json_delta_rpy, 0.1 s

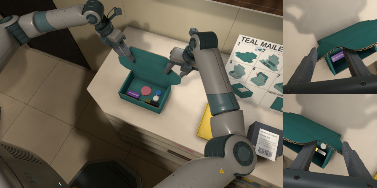R 702 -67 188, -3 34 -94, 44 -84 -32, 60. L 651 163 189, 12 -32 -94, -3 -95 32, 60. Base. Camera 282 -291 934, 31 33 -89, 61 -79 -9

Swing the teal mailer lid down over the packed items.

{"right": {"position": {"x": -5.5, "y": 4.8, "z": 0.1}, "rotation": {"roll": -0.3, "pitch": 2.0, "yaw": -5.4}}, "left": {"position": {"x": -2.9, "y": -6.2, "z": -0.2}, "rotation": {"roll": -0.6, "pitch": 1.9, "yaw": 5.4}}}
